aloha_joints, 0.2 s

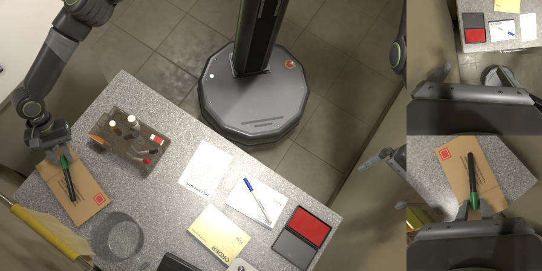R joints 2 57 38 98 -52 -71, 388 -713 31, 49 9 -87, 16 -99 -1, 26. L joints 45 0 75 26 -106 146, 631 71 218, 10 -38 -92, -82 -56 14, 110. Torso joints 828. Camera 723 -367 1106, -30 5 -95, 17 99 0
[0.783, 0.001, 1.308, 0.450, -1.848, 2.546, 1.00, 0.040, 0.995, 0.666, 1.710, -0.912, -1.247, 0.24, 0.828]

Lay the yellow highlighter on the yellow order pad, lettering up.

[0.781, 0.002, 1.311, 0.450, -1.850, 2.546, 1.00, -0.061, 1.066, 0.820, 1.759, -0.919, -1.187, 0.24, 0.828]
